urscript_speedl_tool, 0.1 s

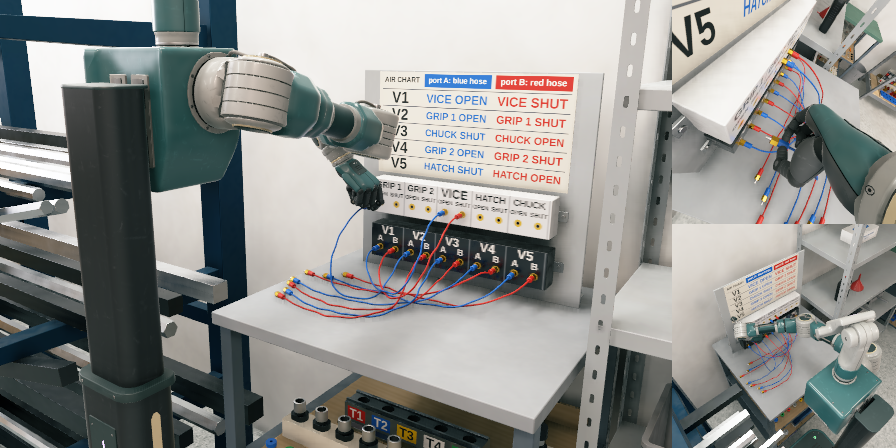R 75 375 1549, 3 97 25, 80 13 -59, 1, tips 19 34 106, 19 56 108, 6 45 63, -10 43 56, -22 42 51. Base. Camera 562, 0 26 97, 100 0 0

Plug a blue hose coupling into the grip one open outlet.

speedl(in_tool([0.079, 0.009, 0.014, -0.01, -0.06, 0.05]), a=5)
rq_move(255)
set_thumb([0.000, 0.000, 0.000])
set_index([0.000, 0.000, 0.000])
set_middle([0.000, 0.000, 0.000])
set_ring([0.000, 0.000, 0.000])
set_little([0.000, 0.000, 0.000])
set_base([0.000, 0.000, 0.00])
